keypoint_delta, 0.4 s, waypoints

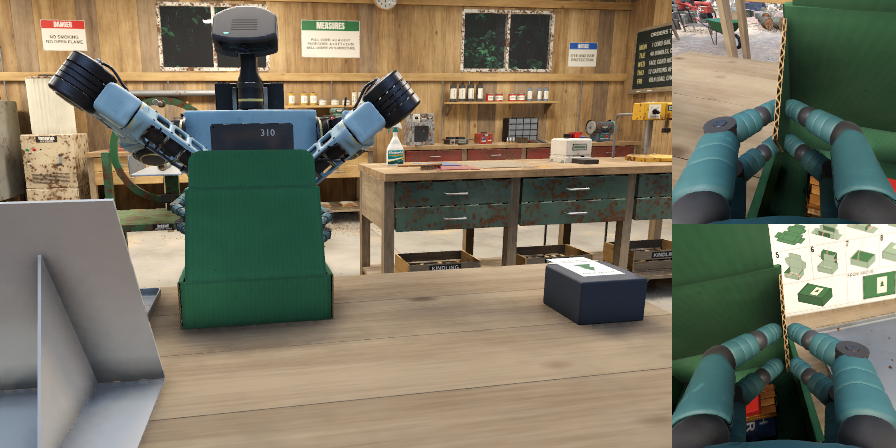R -254 173 896, 3 29 -96, -99 10 0, 3, tips 18 -9 131, 19 10 131, -19 12 131, -19 -8 130. L -41 199 917, 35 22 -91, -93 -4 -37, 0, tips 19 6 130, 19 -6 130, -19 -7 130, -19 6 130. Base. Camera 334, 0 20 98, 100 1 0

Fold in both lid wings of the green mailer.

R539406539508533504427563539t500478500i500522500m500524499r500478501 L500501500501499500501499500t500479487i500533475m500533475r500467475 B500500500
